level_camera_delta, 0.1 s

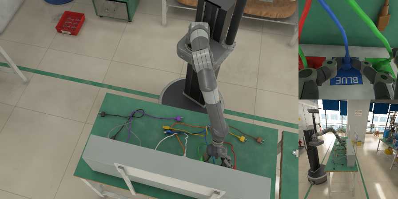R 302 1606 431, -2 83 -55, 98 -9 -17, 15, tips 0 -23 175, 30 97 175, 0 15 178, -30 94 176. Base. Camera 2471, -4 87 49, 100 5 0

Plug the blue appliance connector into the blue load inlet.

R502499495499494500485t500517494i500496502m500471486r500501500 B500500500
